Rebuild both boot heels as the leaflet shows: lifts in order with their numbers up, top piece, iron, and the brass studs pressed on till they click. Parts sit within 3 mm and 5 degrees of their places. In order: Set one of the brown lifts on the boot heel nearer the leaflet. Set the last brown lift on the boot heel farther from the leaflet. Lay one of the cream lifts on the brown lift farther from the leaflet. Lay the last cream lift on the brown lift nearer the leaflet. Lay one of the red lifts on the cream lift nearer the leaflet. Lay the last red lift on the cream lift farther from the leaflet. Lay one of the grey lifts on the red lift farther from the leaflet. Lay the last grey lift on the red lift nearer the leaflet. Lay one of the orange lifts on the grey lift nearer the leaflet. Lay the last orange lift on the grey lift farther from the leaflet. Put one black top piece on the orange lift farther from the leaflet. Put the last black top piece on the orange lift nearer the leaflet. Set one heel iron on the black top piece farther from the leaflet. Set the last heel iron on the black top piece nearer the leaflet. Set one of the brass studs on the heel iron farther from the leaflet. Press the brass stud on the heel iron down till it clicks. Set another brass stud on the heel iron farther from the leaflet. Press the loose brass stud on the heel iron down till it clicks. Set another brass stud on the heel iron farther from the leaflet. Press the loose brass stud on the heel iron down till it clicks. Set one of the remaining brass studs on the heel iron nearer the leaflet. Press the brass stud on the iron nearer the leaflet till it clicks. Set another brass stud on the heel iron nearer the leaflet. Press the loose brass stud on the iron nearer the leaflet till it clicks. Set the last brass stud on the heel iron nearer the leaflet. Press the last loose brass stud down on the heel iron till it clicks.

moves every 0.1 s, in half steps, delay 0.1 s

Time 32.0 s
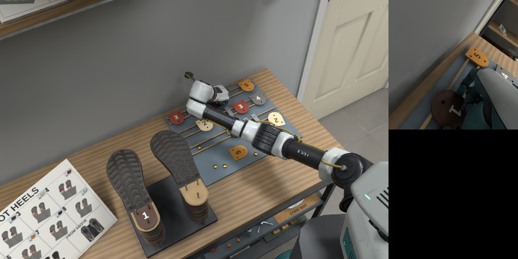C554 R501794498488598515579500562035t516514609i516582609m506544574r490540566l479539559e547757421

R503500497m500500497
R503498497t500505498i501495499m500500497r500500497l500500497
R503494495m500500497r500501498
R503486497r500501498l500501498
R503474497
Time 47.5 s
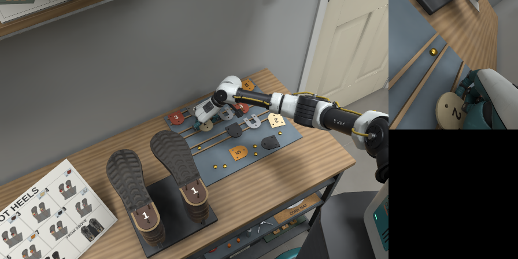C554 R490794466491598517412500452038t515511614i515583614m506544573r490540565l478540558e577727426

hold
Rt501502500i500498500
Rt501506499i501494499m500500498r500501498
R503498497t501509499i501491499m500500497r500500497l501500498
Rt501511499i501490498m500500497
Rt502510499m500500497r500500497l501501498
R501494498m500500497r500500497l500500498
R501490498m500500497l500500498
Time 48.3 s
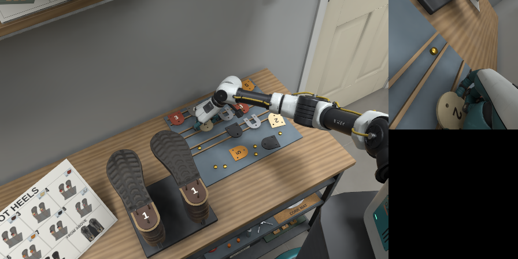C554 R490794466491598517412500452036t514512614i515581614m506544569r491540561l479540556e578728426

R501484498m500500497r500500497l500500498
R503478497
R501472498t500510499m500500497r499501498l500501498
R501470498
R501472498
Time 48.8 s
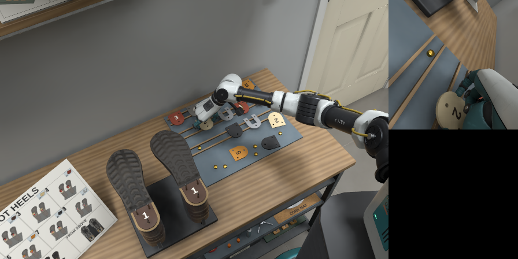C554 R490791466491598517412500453036t516512614i515581614m506544565r490540558l479540553e579727428

R503476497m500501499r500501499l500501499
R503484497
hold
Rr500502499
R501496498
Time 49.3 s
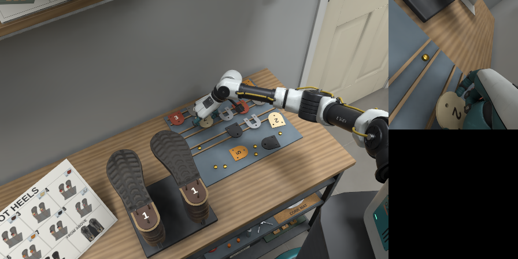C554 R490787466491598517412500453036t515512614i515581614m506545563r490543556l478542551e581725430

hold
R501490498
R501476498e496482499
R501460498e495466497
R501444498501500502500e497452497
R503444497e497452497
R503450497e495454495
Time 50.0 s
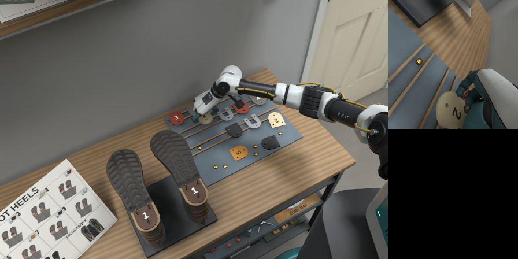C554 R490780466491598517412500453036t515512614i515581614m506545563r490543556l478542551e582719430

R503456497e492458494
R501458498e492458494
R501466498e487462491
Re487476491
hold
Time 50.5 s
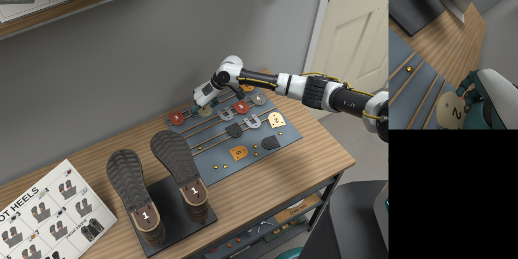C554 R490769467490598517412500453036t515512614i515581614m506545563r490543556l478542551e581708429

hold
hold
hold
hold
R498470478502500499500
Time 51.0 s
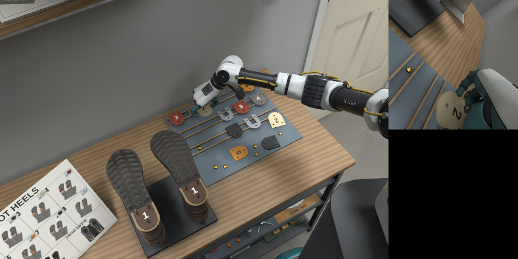C554 R490769466490598517412500453036t515512614i515581614m506545563r490543556l478542551e580707428

R497446455
R496424431
R500414413
R501410401
R500412397499500498500
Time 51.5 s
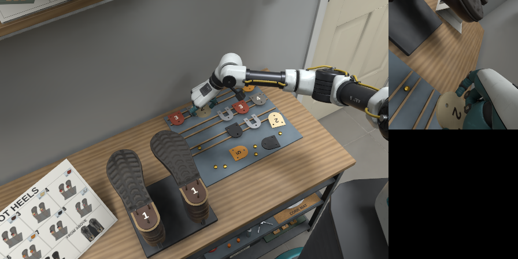C554 R489755454491598518412500453036t515512614i515581614m506545563r490543556l478542551e590704433

R497414395
R497418395
R499422393500500500500
R498426389
R496430383500498500500
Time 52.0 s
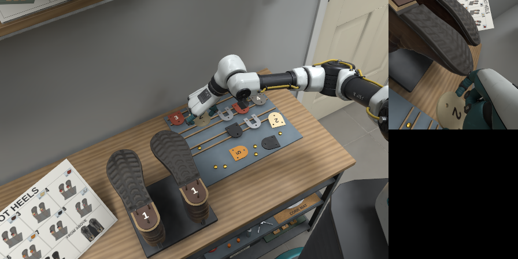C554 R489734427491598519412501453036t515512614i515581614m506545563r490543556l478542551e592701435

R494440384
R492452384
R491466387501500498500
R489488393
R485510396
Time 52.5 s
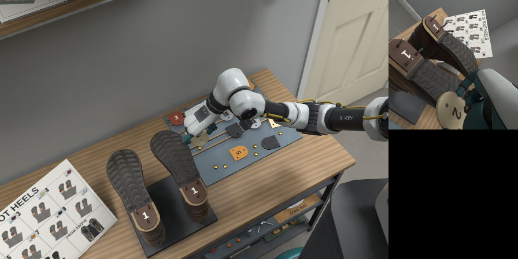C554 R488721398491598519412501452036t515512614i515581614m506545563r490543556l478542551e573722409

R486526415
R490534439
R495530466502500499500
R498518484
hold
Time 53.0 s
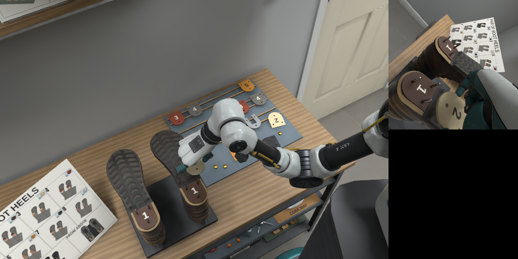C554 R484727379492598519412502452036t515512614i515581614m506545563r490543556l478542551e565732376

R501500496
hold
hold
R501496498
R503496495
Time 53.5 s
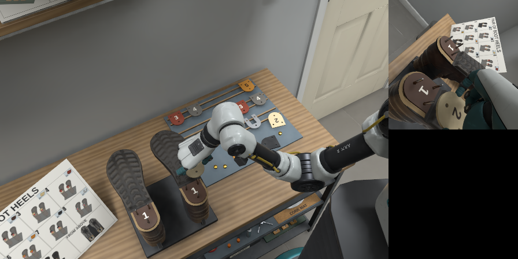C554 R484728379492598520412502452036t515512614i515581614m506545563r490543556l478542551e565732374

R502500477
R504504453501500502500
R503506439
R503506439
R503510458500502500500
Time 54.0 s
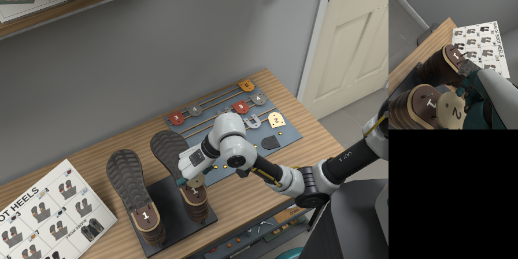C554 R484730370491598519412502452036t515512614i515581614m506545563r490543556l478542551e565733363

R502516477
R502518491
R501516498
R501516498
R503520497
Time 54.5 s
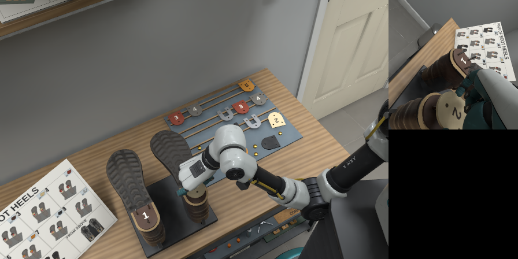C554 R484734365492598519412502453036t515512614i515581614m506545563r490543556l478542551e568734354

R501528498
R501534498
R501524498
hold
hold
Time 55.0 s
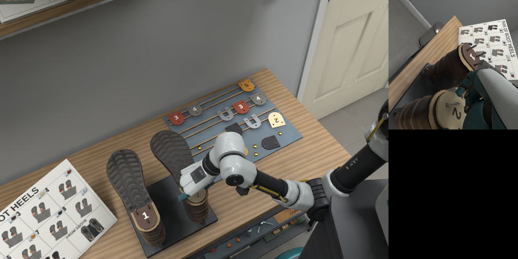C554 R484741365491598519412502453036t515512614i515581614m506545563r490543556l478542551e572736355

hold
Rt500505499i501495499
R501494498t499500500i500499500
R502490499t500498504i500502504
R502488499t500496507i500504507
R501482498t500495509i500505510m500499503r500499502l500499501
R501474498t499494507i500505507m500499506r500496503l500500503
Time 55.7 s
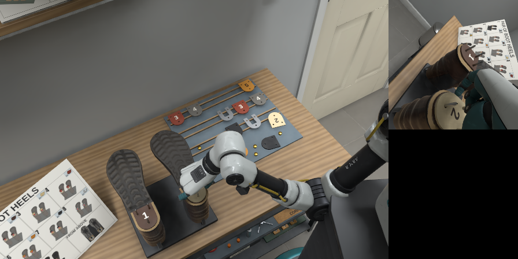C554 R484740365491598519412502453041t515509618i515584618m506545563r490543556l478542551e572735355

R501460498t501496504i500504504m500500506r500499505l500499504
R501454498t501498501i500502501m500500506r500499504l501497504
R501462498t502499500m500500505r500501505l501498505
R501478498t499499500m500499504
R501490498t499499500r500500503
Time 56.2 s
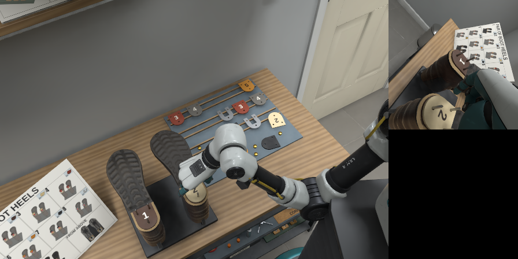C554 R484732365491598519412502453049t516503625i515591626m506544572r490541562l479539557e567733354

Rl500500501
Rm500500501r500499501
Rr500499501
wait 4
R501498498
hold
hold
hold
R501476518498518501500t501503497i500493491
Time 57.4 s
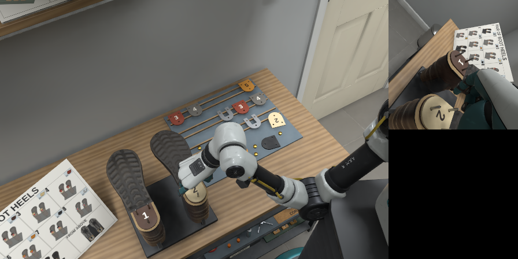C554 R484731365491598519412502453050t515502625i515591626m506543574r490540566l478539559e566733354

R499456544496538499500t501508490i501491487
R503452565496554499500t500507490i500497492
R510462576496562499500t499503493i500500495
R520476584494566500500t500500499i500499499
R529492586494566500500t500501500i500498498m500500499
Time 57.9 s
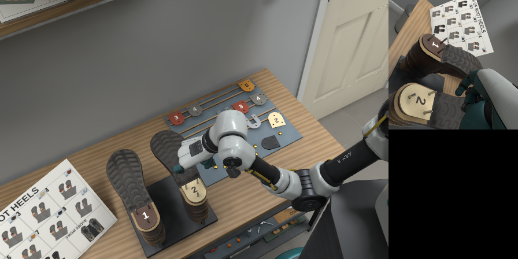C554 R485723378499598518401501486038t515511615i515583615m506543574r490540566l478539559e562731361

R537506587494566500500t500501498i500500499m500501500
R544516590494566502500m500500501
R548526589494566502500m500500501
R552534588495566503500t500500498
R554540587495566503500t500500499
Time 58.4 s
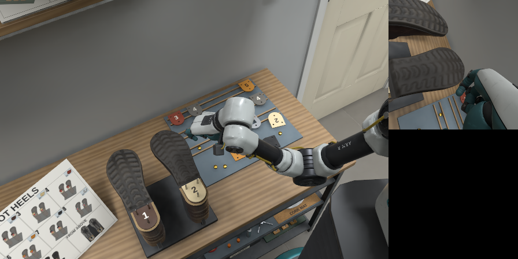C554 R495726401507599509410502544037t515511613i515582613m506544575r490540566l478539559e569733381

R558546586495566503500
R559548584495564505500
R561550581497564505500
R559550575497562505500
R559554574497562505500
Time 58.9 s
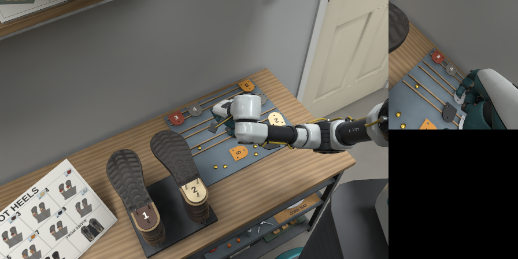C554 R509739424506600501449502586037t515512612i515582613m506544575r490540566l478539559e589730405

R560556571498560507500
R562558572500562506500
R564560572500564506500
R566562571500566508500
R570562569502566508500
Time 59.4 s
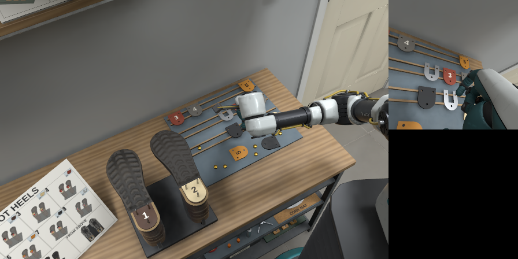C554 R525755443500600497502503600037t515512612i515582613m506544575r490540566l478539559e605718424

R571562566502566506500
R570562562503568505500
R569560556503568505500
R569558550503566505500
R568554546505566505500
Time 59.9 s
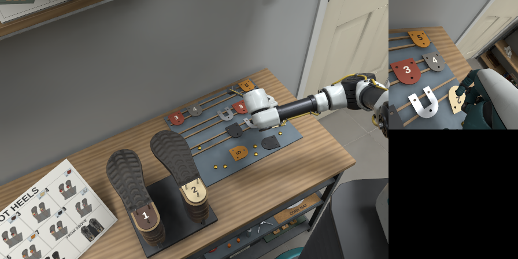C554 R543772461493600501559503581037t515512612i515582613m506544575r490540566l478539559e612710431

R564550539507566504500
R561544529507564504500
R551532520505554503500
R538520511502540501500
R521508503502526501500
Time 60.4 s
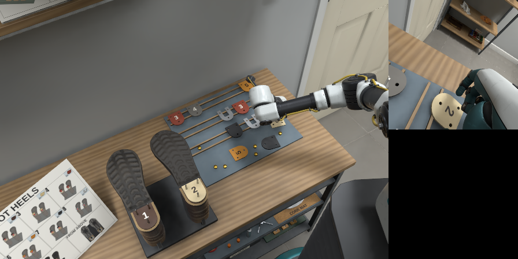C554 R560785471492599510593504538037t515512612i515582613m506544575r490540566l478539559e612710430

R510502499502512499500
hold
hold
hold
hold
hold
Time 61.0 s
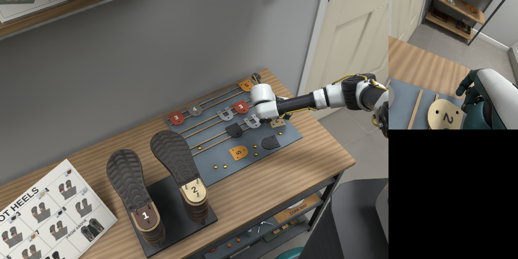C554 R563787472493599512597504526037t515512612i515582613m506544575r490540566l478539559e611710430

R497496497
hold
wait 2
R496510501
R494526502500498500500
R496530499
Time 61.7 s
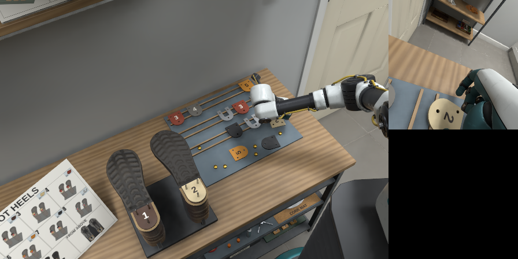C554 R562788472493599512596503526037t515512612i515582613m506544575r490540566l478539559e611712429

R498524499
R499516498
R499512498500500500500
hold
hold
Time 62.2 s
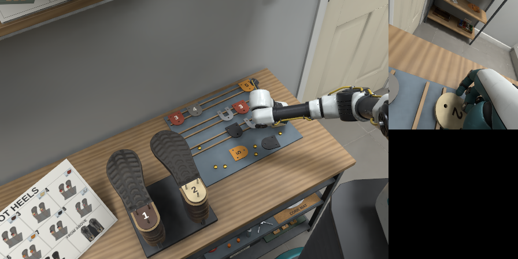C554 R562794472493599512596503527037t515511612i515582612m506544575r490540566l478539559e608718424

Ri500499501
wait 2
Rt500504499i500495499m500500499
Rt500508499i501491498m500500497r500501498l501500498
Rt500511499i501489498r500500497
Rm500500497r500500497l501501497
Rt501505499i501494499m500500497r500500497
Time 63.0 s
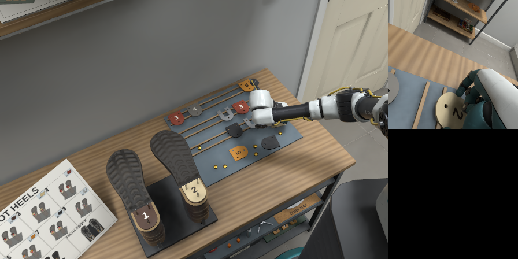C554 R562794472493599512596504527034t515514612i515581612m506544572r490540563l479539557e608718424

R499496498t501503499i501496499m500500497r500500497l500500498
R499490498m500500497r500501498l500500498
R499486498
R499478498
R501472498t500505499i501495499m500500499r499501499
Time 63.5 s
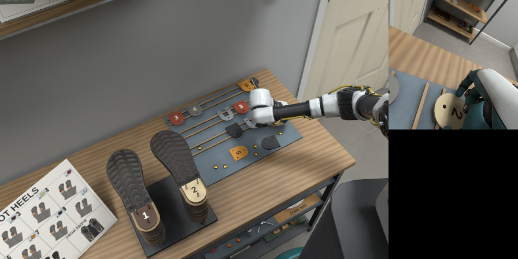C554 R562793472493599512596504527033t516514611i515580612m506544568r491541560l479540554e608717425

R501470498l500501499
R499474498t500506499i501493498m500501498r500501498
R499480498t500507499m500501498r500501498l500501499
Rt500508499i500492498m500501498r500501498l500501499
Rt500509499m500500498l500501498
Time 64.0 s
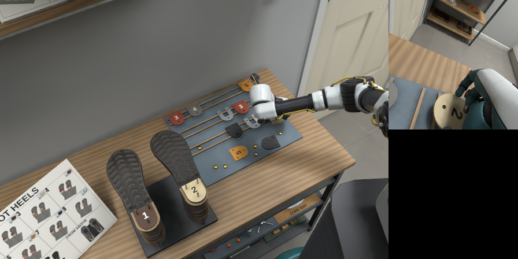C554 R562787472493599512596504527033t515514611i516579612m506545565r490542558l478541553e610712429

hold
hold
R477480490500482500500
R451460478500464500500m500500499r500501499
R431442464500448500500
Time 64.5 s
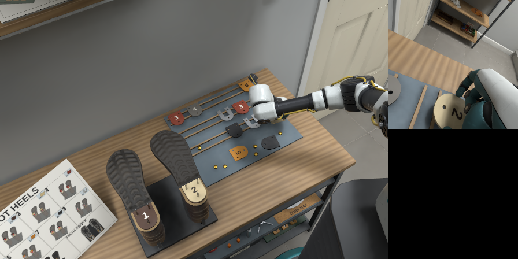C554 R559785471492599511594504535033t515514611i515579612m506545564r490543557l478542551e611712429

R419432453501440498500
R415428446501436498500
R414428442500436500500
R415426437500434500500
R417426435500434500500
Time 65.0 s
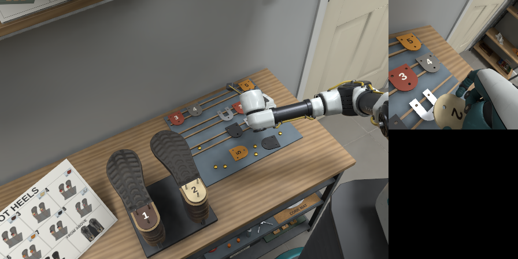C554 R538768458488599506562503579033t515514611i515579612m506545563r490543556l478542551e609714427

R418428431500434500500
R415428429500434500500
R417430427500434500500
R416430425500434500500
R418434422500434500500
